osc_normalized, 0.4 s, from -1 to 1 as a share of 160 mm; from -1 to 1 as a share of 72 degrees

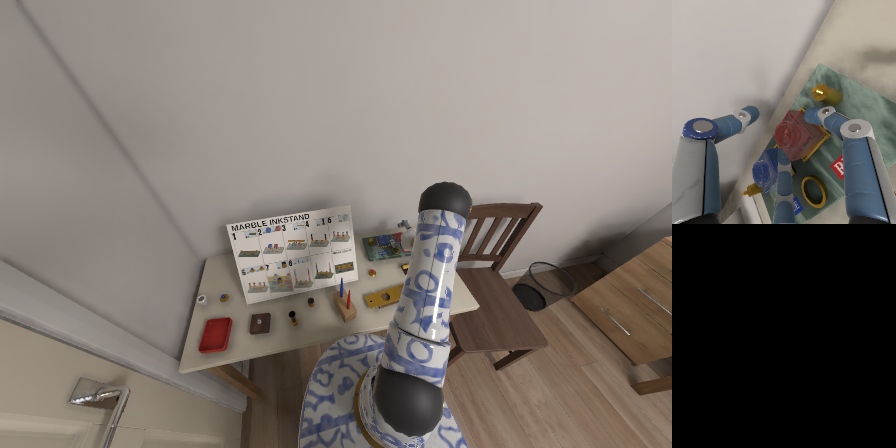R 596 -293 880, 81 -4 -58, -58 6 -81, 58, tips 0 -40 147, 31 17 148, -30 19 149. Base. Camera 19 132 1599, 69 -16 -70, -23 -97 0

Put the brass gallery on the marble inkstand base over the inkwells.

[-0.003, 0.000, 0.135, 0.000, 0.000, 0.000, 0.21, 0.000, 0.007, 0.000, 0.008, 0.003, -0.003, -0.007, 0.003, -0.001, 0.000, 0.000, 0.000]
